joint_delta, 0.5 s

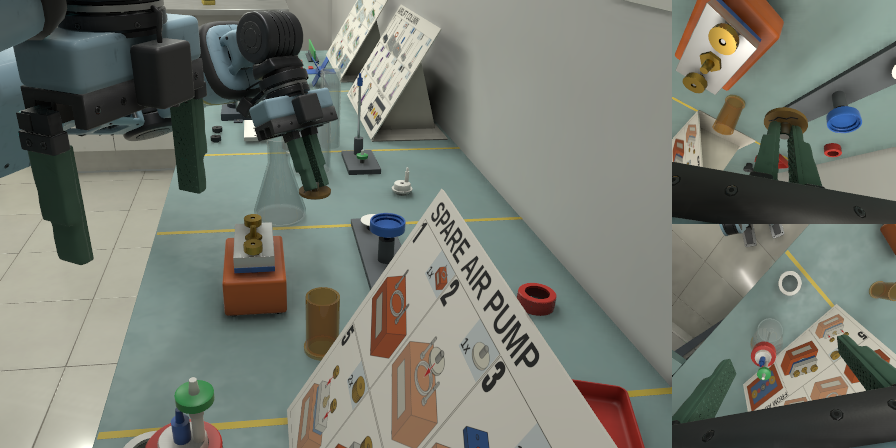R joints 133 -2 -74 72 -77 110 -101, 456 63 312, 0 0 -100, 0 100 0, 110. L joints -3 67 52 121 88 -91 -10, 385 489 157, 43 -20 -88, 43 90 0, 10. Torso joints 423. Base. Camera 736 -235 494, -36 82 -45, 91 41 2

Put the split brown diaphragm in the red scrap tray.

L500500500500500500500490 B511513463
